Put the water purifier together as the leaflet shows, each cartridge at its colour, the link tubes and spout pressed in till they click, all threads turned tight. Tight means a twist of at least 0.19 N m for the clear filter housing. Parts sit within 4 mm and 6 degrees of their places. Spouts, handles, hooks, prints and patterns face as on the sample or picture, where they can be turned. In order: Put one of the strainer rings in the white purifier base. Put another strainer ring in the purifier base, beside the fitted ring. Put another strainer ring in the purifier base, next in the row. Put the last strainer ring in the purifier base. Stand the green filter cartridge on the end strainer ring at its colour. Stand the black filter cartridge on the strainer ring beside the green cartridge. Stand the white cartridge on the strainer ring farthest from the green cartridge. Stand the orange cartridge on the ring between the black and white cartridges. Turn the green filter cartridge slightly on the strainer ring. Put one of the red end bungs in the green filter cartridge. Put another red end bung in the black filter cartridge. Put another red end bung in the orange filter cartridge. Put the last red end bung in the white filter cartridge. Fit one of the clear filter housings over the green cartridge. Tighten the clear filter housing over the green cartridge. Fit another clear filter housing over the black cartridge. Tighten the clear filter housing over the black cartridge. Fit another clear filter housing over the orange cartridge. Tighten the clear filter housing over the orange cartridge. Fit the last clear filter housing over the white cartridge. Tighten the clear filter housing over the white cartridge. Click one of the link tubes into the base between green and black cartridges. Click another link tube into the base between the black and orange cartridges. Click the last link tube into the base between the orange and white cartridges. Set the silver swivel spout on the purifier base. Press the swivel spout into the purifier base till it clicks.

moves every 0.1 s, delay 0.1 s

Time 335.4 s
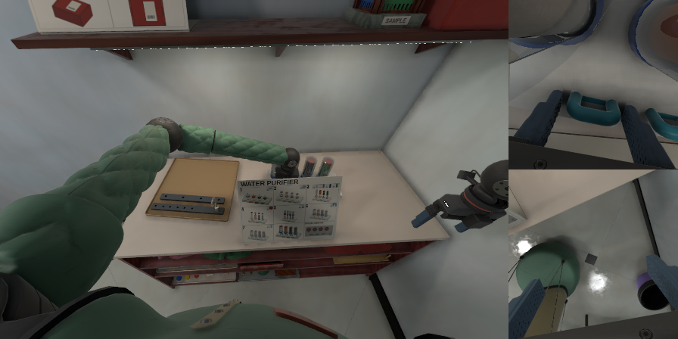C548 R632628307500600500599500488110e690559195 L537692392500600500600500493064e422589368 E507547

hold
hold
L498487500500500501500
L498475500500499501500
L499467501500496500500
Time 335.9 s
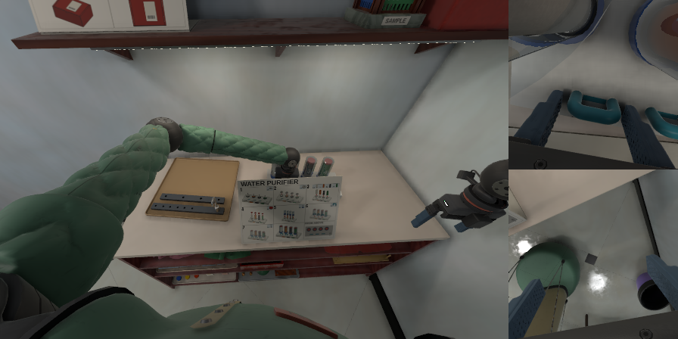C548 R632628307500600500599500488110e690558196 L537689393499600500600501494064e421587368 E507547

L500466501500494500500e501485504
L500463505500493500500e501483504
L499462507500494500500e502484504
L497460507e501482504
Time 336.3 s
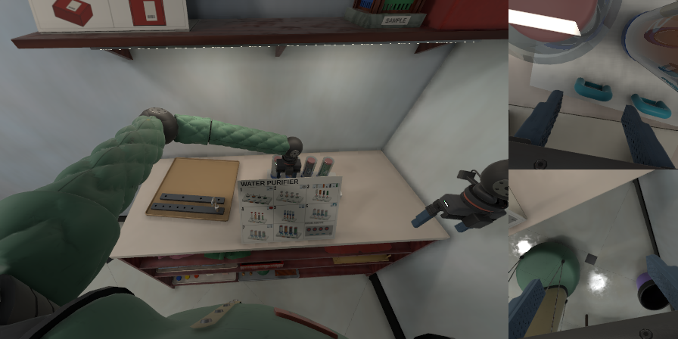C548 R632628307500600500599500488110e690559196 L537674394499600500600501502064e419579370 E507547

L496458505e497481503
L493454501499501500500e496478503
L489451499500502500500
L479454497
